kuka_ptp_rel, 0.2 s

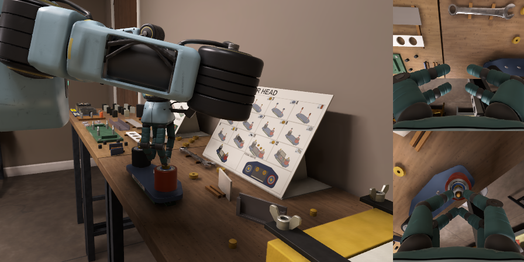R joints 75 39 -82 132 -100 97 44, 314 -82 117, 0 -1 -100, -66 -75 0, 13, tips 18 -14 131, 19 15 131, -19 5 128, -19 -6 128. L joints 106 66 -96 116 -81 94 -39, 423 262 205, 0 -1 -100, 2 -100 1, 24, tips 19 20 109, 19 -20 109, -19 -19 109, -19 20 109. Torso joints 735. Base. Camera 62 -745 334, 46 86 -21, 88 -47 3

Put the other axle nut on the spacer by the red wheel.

R: PTP_REL {A1 -1.37, A2 -0.63, A3 1.50, A4 -1.66, A5 -0.50, A6 0.58, A7 22.83}
R: GRIP(0.5)
L: PTP_REL {A1 0.03, A2 0.07, A3 0.01, A4 0.10, A5 0.01, A6 0.01, A7 0.03}
L: GRIP(23.9)
